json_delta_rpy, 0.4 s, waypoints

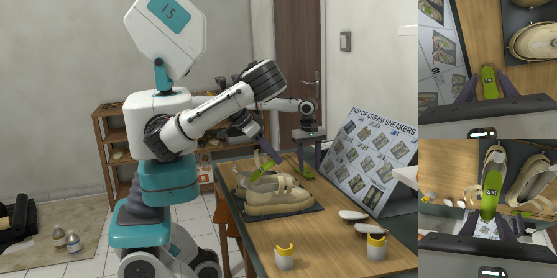R 405 -65 208, 58 2 -82, -3 100 0, 48. L 608 149 60, 0 1 -100, -100 -1 0, 57. Base. Camera 83 -1161 635, 9 95 -29, 99 -12 -10

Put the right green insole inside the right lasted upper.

{"right": {"position": {"x": -2.5, "y": -0.8, "z": -37.4}, "rotation": {"roll": 1.3, "pitch": -0.5, "yaw": -0.7}}, "left": {"position": {"x": 0.7, "y": 0.2, "z": -17.7}}, "base": {"forward": -0.1, "left": 0.0, "turn_left": 0.0}}
